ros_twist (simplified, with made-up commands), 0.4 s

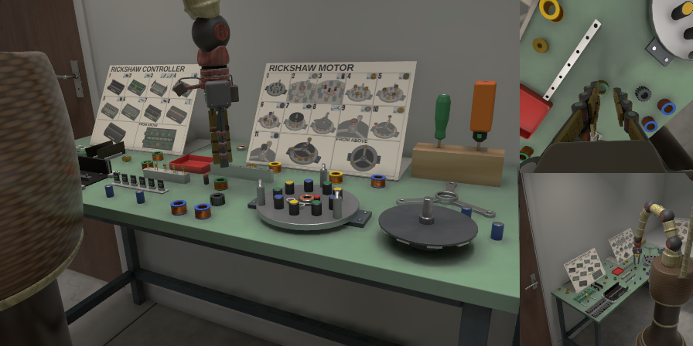R 282 -439 82, -1 -1 -100, -100 -6 1, 24. Base. Camera -678 -414 361, 94 -11 -32, -13 -99 -5

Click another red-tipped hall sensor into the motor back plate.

twist: {linear: {x: 0.113, y: 0.096, z: -0.054}, angular: {x: 0.01, y: -0.01, z: -0.09}}
gripper: {position: 0.024}
cmd_vel: {linear: {x: 0.000, y: 0.000}, angular: {z: 0.000}}
